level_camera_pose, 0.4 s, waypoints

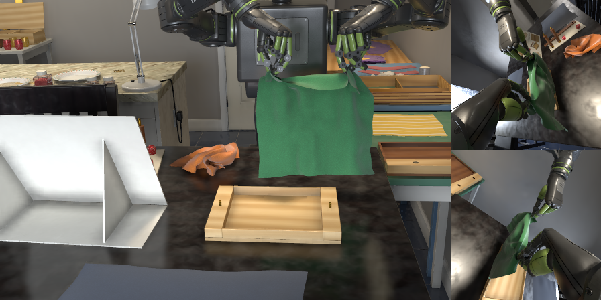R 99 277 1234, -2 98 -17, 96 -3 -29, 0, tips 14 38 124, 24 46 124, 5 47 123, -10 42 56, -22 42 51. L 274 273 1207, -1 98 -18, 97 6 25, 0, tips 18 -57 118, 24 -65 125, 4 -33 117, -10 -43 56, -22 -42 51. Base. Camera 1482, -2 35 94, 100 4 0
R525569558498598483596497471000t500500500i500500500m500500500r500500500l500500500 L569568552499598482597506525000t500500500i500500500m500500500r500500500l500500500 B500500500

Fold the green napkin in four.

R526581572498599484596497471000t505532484i494485492m499489493r500499501 L570580566499599483597505525000t502485490i498513496m500501499l501501501
